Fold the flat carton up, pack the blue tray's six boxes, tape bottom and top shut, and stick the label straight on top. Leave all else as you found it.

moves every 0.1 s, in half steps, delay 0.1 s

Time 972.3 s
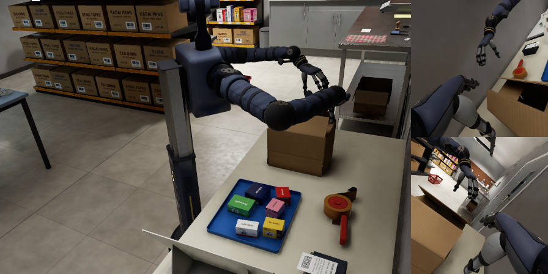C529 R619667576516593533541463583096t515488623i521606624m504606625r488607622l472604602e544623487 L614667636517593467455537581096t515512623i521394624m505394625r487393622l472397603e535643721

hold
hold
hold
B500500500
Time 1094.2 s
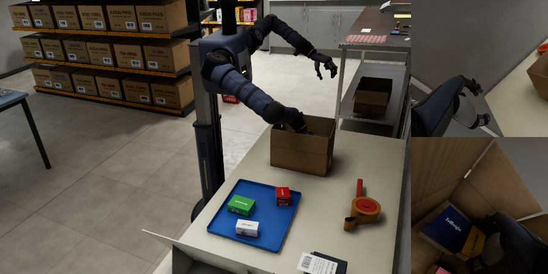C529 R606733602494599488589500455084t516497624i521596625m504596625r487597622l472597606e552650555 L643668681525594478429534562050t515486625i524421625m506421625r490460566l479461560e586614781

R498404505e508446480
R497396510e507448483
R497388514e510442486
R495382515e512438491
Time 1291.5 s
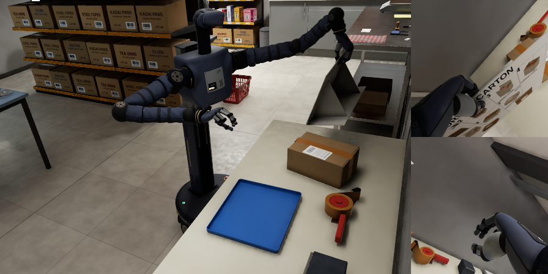C529 R511673572569550448540413470018t516530624i524563626m506563625r490540566l479539560e387661605 L652646670477595520429469564000t516456624i521443625m504445625r488447620l473443608e615640729

L416496479500498500500e498488530
L398498477e497480533
L398498475t499468482i498520490r500502499e495476527
L399498475e493468517
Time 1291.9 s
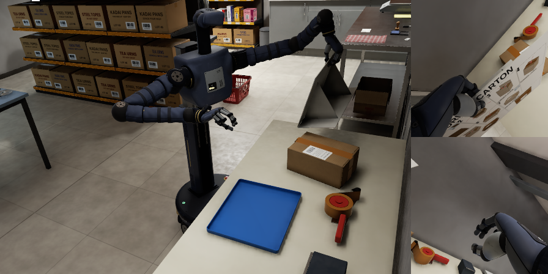C529 R511672572569550448540413470018t516530624i524563626m506563625r490540566l479539560e387661605 L636646666478595520429470563000t516456624i522443625m504445625r488447620l473443608e614638734

L400498477501498502500i496518492e491462512
L400498477i492511495e491462503
L399496475e492468490
L399496475t503467482i496516492m501507497r501506497e491466486
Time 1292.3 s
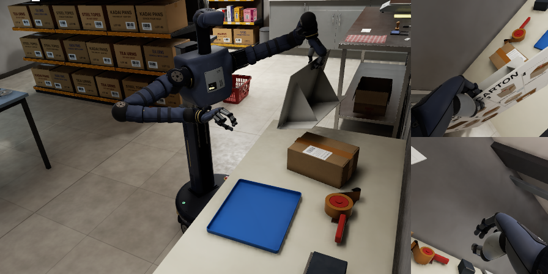C529 R511673572569550448540413470018t516530624i524563626m506563625r490540566l479539560e387661605 L611646659477595520428470562000t513456624i522443625m504444625r487445621l473443608e612629736

L400498477t504468482i498520491e489462481
L402498476501498502500i500522490r501503499e489468470
L402500476e488466466
L404508475e484462468
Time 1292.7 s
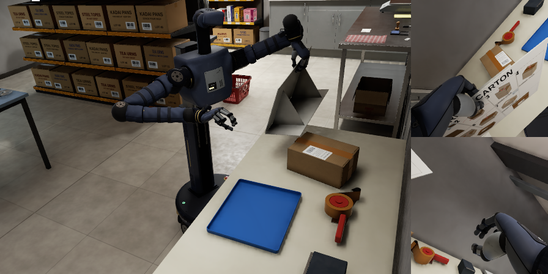C529 R511673573569550448540413470018t516530624i524563626m506563625r490540566l479539560e387661605 L590646654477595520428469562000t512455623i518443625m504444625r487446621l473443608e610622730

L406518476e484468463
L414538480500498500500
L428558484
L453578487t506469482i502522489
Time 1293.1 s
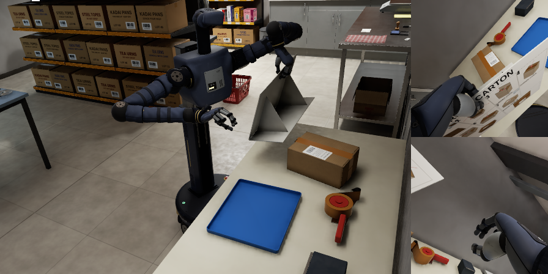C529 R510673572569550448540413470018t516530624i524563626m506563625r490540566l479539560e387661605 L571654649477595520427469561000t512455623i517443625m504444625r488446621l473443608e608618722

L474590492
L484598497e511534490
L489596498i499519491e512534493
L493576498
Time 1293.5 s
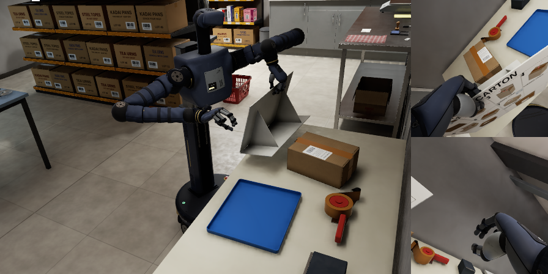C529 R511673572569550448540413470018t516530624i524563626m506563625r490540566l479539560e387661605 L567675648477595520427469561000t513456623i521444624m504444625r488444621l473443608e610625718

L496556499
L498546501
L501538502t506468483e508530497
L501522502
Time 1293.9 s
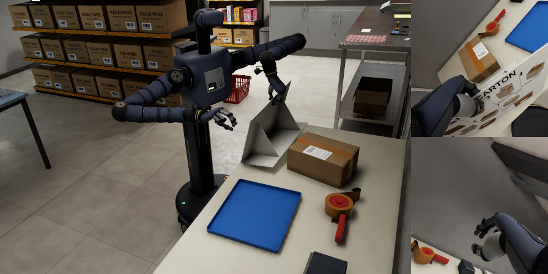C529 R511673572569550448540413470018t516530624i524563626m506563625r490540566l479539560e387661605 L566685648477595520427469561000t513456623i520443624m504444625r488445621l473443608e611629717

L500506500
hold
hold
L512508498t507468482r500505497
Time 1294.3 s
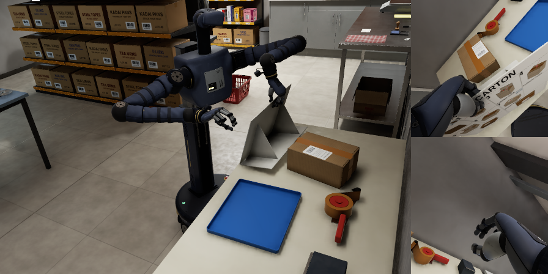C529 R511673572569550448540413470018t516530624i524563626m506563625r490540566l479539560e387661605 L566687648477595520427469561000t513456624i520443624m504444625r488445621l473443608e611632716

L526518495
L534522494
L532520495
L528520494
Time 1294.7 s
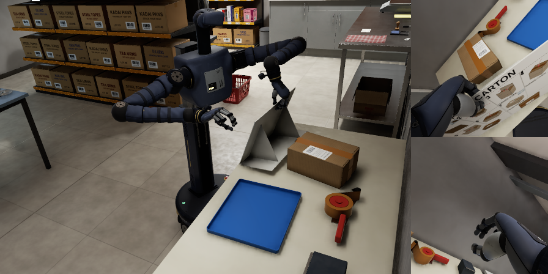C529 R511673572569550448540413470018t516530624i524563626m506563625r490540566l479539560e387661605 L573692647476595520427469561000t513456624i520444624m504443626r487444621l472443608e613636719

L524520496
L524520496
L524520496t508468483r501505498
L522520496
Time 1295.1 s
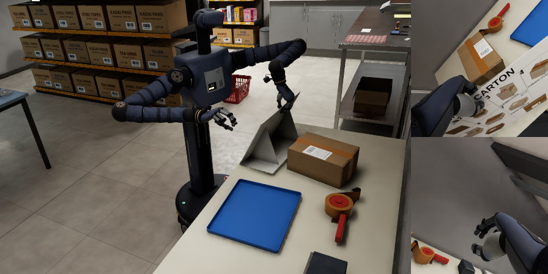C529 R511673572569550448540413470018t516530624i524563626m506563625r490540566l479539560e387661605 L578696646476595520427469561000t513455624i520443624m504443626r487444621l472442608e613638721

L520520497
L512514498
hold
hold
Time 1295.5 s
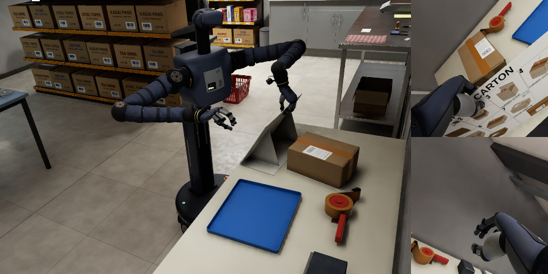C529 R510672573569550448539413470018t516530624i524563626m506563625r490540566l479539560e387661605 L580697645477595519427470562000t514456624i521444624m504444625r487444621l472442608e614640722

hold
Lt506475488i500514495m500505498r501504498
Lt502491497i500505499m500502500r500501499
Lt500501500i499499500m500499500r500499500l500499500
Lt500501500i499497500m500497500r500497500l500497500
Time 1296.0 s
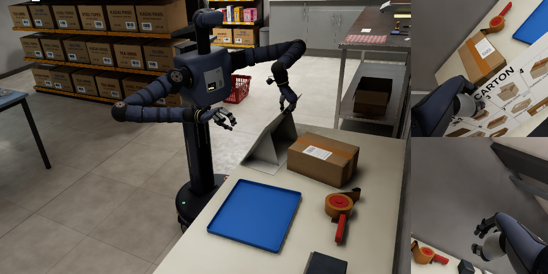C529 R510672573569550448540413470018t516530624i524563626m506563625r490540566l479539560e387661605 L580698645477595520427469561000t515459625i521444625m504444626r487444620l473442608e614640722

Lt499501499i500496500m500496500r500496500l500496500
Lt500502499i500495500m500495500r500495500l500495500
Lt500515499i500487501m500489500r500490501l500490501
Lt501527499i500479501m500487500r500487501l499485502
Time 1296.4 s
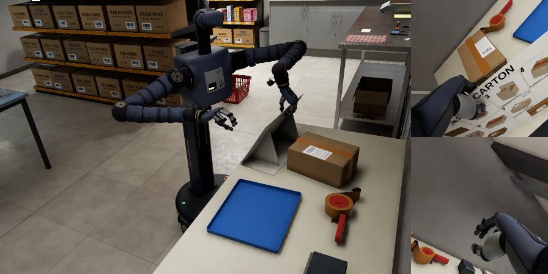C529 R511673572569550448540413470018t516530624i524563626m506563625r490540566l479539560e387661605 L581699645477595520427469561013t514465624i521436625m504437625r487437621l473435609e614640722

Li500481501m500484500r500483501l500486501
Lt500512500i500491500m500489500l500489499
Lt500502501i500500499
Li500502500
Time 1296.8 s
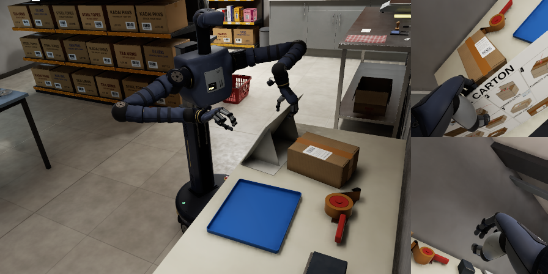C529 R511673572569550448540413470018t516530624i524563626m506563625r490540566l479539560e387661605 L581699645477595520427469561051t515487624i521420625m504421626r487421622l472419609e614640722

Ll500499500
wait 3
L502494499
L507470491500496500500
L514446480500494500500e495472491
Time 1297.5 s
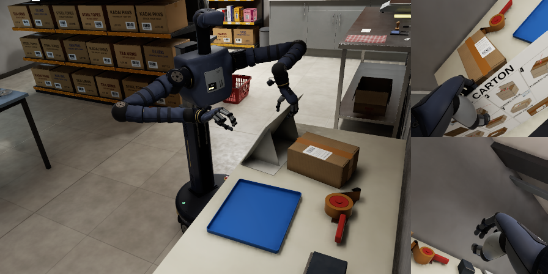C529 R511673572569550448540413470018t516530624i524563626m506563625r490540566l479539560e387661605 L581698645477595520427469561050t515486625i521421626m504421626r487420622l472418609e614639721

L517434477500494500500e491464486
L517432477500494500500
L517432477500494500500
L517436477500494500500
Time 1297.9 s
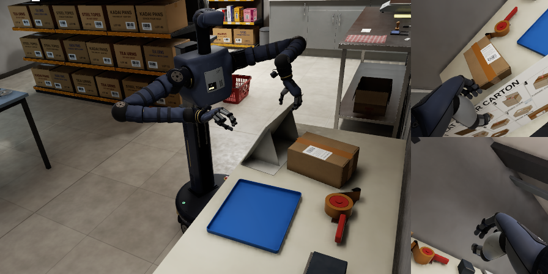C529 R510673572569550448540413470018t516530624i524563626m506563625r490540566l479539560e387661605 L585684640476595519424469557050t515486625i521421626m504421626r487420622l472418609e612632718

L510460488500496500500
L503486497
hold
hold
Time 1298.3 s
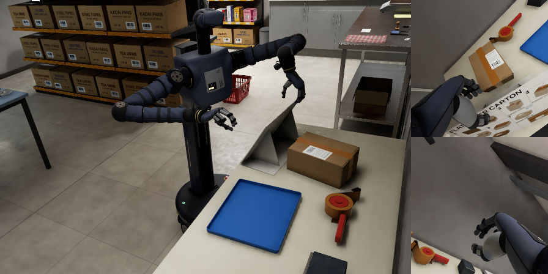C529 R510673572569550448540413470018t516530624i524563626m506563625r490540566l479539560e387661605 L586677637475595518423469556050t515486625i521421626m504421626r487420622l472418609e611630717

L500502500
hold
hold
L500502500
hold
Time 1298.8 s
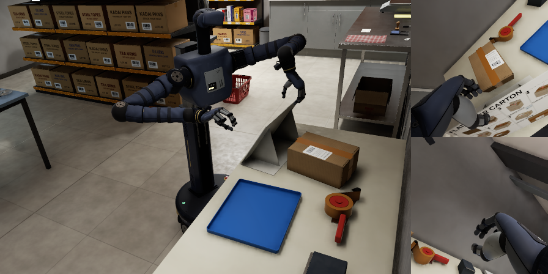C529 R511673572569550448540413470018t516530624i524563626m506563625r490540566l479539560e387661605 L586677637475595518423469556050t515486625i521421626m504421626r487420622l472418609e611630717

L500502500
hold
hold
Rt499492500i500508500m500509500 L484460508493500488500t500508500i500492500m500492500r500492500l500492500
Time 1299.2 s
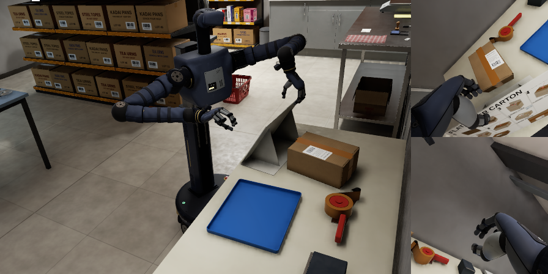C529 R511673572569550448540413470018t516530624i524563626m506563625r490540566l479539560e387661605 L586677637475595518423469556050t515486625i521421626m504421626r487420622l472418609e611631717

Rt499484500i500516500m500516500 L470422517487500475500t500515500i500485500m500485500r500485500l500489499
Rt500486500m500514500 L463404520482500468500e482440509
L464412519483500472500l500495498e479442506
L479446512491500482500
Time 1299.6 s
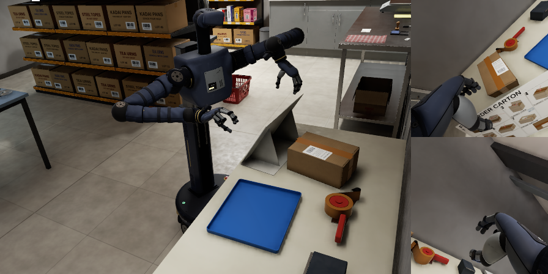C529 R510672573569550448540413470048t515515624i524579626m506579626r490540566l479539560e387661605 L580659641495600507419492558079t515500625i521406626m504406626r487406622l472407608e608619719

hold
hold
L502502499
hold
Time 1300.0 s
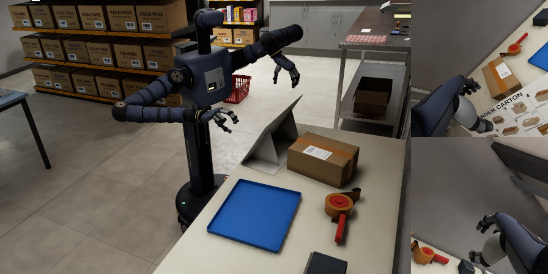C529 R511673572569550448540413470050t515514624i524579626m506579626r490540566l479539560e387661605 L580657641498600506419495558080t515501625i521406626m504406626r487406622l473407608e607618718

hold
R498498501 L498498501
R498498501 L498496501
hold
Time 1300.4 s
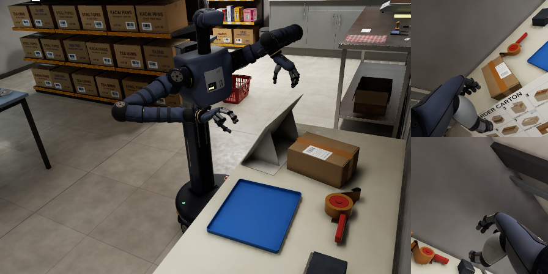C529 R510672573569550448540413470050t515514624i524579626m506579626r490540566l479539560e387661605 L579657641498600506419495558080t515501625i521406626m504406626r487406622l473407608e607618718

R499500503
hold
hold
hold
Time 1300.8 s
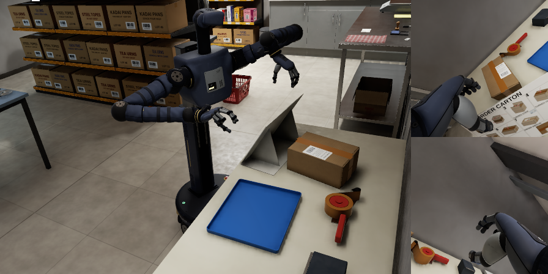C529 R510672573569550448540413470050t515514624i524579626m506579626r490540566l479539560e387660605 L579657641498600506419495558080t515501625i521406626m504406626r487406622l473407608e607618718

hold
hold
hold
hold
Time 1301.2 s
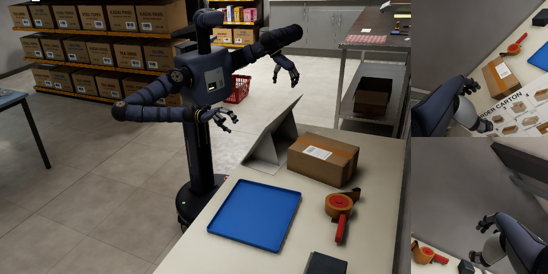C529 R510672573569550448540413470050t515514624i524579626m506579626r490540566l479539560e387660605 L579657641498600506419495558080t515501625i521406626m504406626r487406622l473407608e607618718

hold
hold
hold
hold
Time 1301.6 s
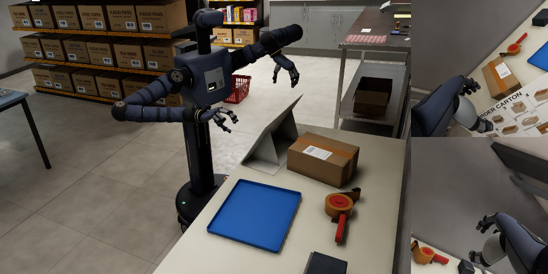C529 R510672573569550448540413470050t515514624i524579626m506579626r490540566l479539560e387660605 L579657641498600506419495558080t515501625i521406626m504406626r487406622l473407608e607618718

done
